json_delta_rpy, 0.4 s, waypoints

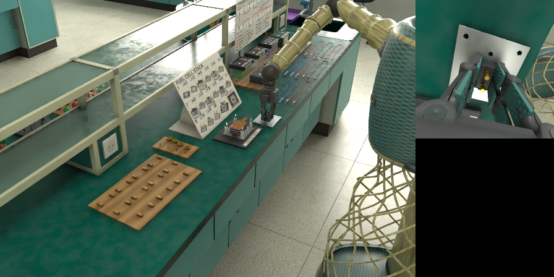R 551 -442 862, 0 0 -100, -90 44 0, 22. Base. Camera 674 1484 1934, 8 -84 -53, -100 -9 0

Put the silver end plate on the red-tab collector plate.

{"arm": {"position": {"x": -0.7, "y": -0.9, "z": 24.4}, "rotation": {"roll": 0.0, "pitch": -0.1, "yaw": 0.0}, "grip": 0.00}}
